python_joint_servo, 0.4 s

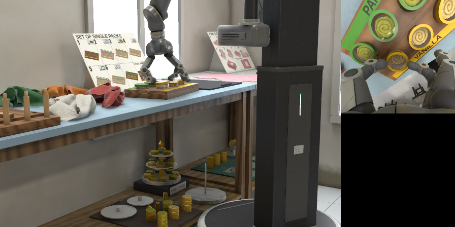R joints -100 49 -49 123 43 49 103, 288 347 69, -3 -9 -100, -24 -97 10, 49, tips 0 -39 161, 30 100 173, 0 34 161, -30 100 174. Torso joints 794. Base. Camera -1518 1248 277, 87 -45 -17, -46 -89 -1
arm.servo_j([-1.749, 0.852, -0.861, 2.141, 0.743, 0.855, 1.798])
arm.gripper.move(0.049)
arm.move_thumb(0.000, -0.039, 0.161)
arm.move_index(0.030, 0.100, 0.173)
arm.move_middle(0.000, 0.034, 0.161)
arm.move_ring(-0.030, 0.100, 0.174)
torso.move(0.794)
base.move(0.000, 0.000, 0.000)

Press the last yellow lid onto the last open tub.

arm.servo_j([-1.693, 0.790, -0.791, 2.229, 0.948, 0.693, 1.665])
arm.gripper.move(0.034)
arm.move_thumb(0.000, -0.035, 0.160)
arm.move_index(0.030, 0.101, 0.174)
arm.move_middle(0.000, 0.028, 0.158)
arm.move_ring(-0.030, 0.101, 0.173)
